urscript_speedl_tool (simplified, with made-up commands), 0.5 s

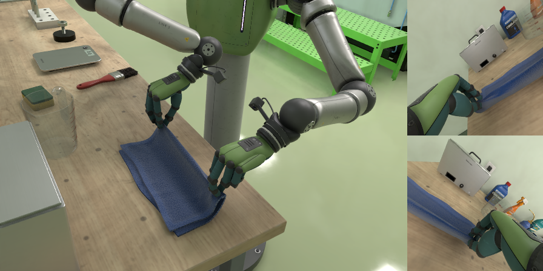R -88 538 813, -18 98 -10, -86 -21 -47, 0, tips 16 32 124, 22 48 125, 5 47 125, -12 47 122, -28 49 109. L 56 537 574, -33 92 -19, 80 38 45, 0, tips 16 -38 125, 25 -53 126, 5 -52 126, -10 -43 56, -22 -42 51. Camera 1511, 3 58 82, 100 -5 0

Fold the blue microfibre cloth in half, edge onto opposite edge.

right: speedl(in_tool([0.019, 0.189, -0.099, 0.69, 0.00, 0.00]), a=5)
right: rq_move(255)
right: set_thumb([0.000, 0.000, 0.000])
right: set_index([0.000, 0.000, 0.000])
right: set_middle([0.000, 0.000, 0.000])
right: set_ring([0.000, 0.000, 0.000])
right: set_little([0.000, 0.000, 0.000])
left: speedl(in_tool([-0.018, -0.198, -0.063, 0.63, 0.01, 0.00]), a=5)
left: rq_move(255)
left: set_thumb([0.000, 0.000, 0.000])
left: set_index([0.000, 0.000, 0.000])
left: set_middle([0.000, 0.000, 0.000])
left: set_ring([0.000, 0.000, 0.000])
left: set_little([0.000, 0.000, 0.000])
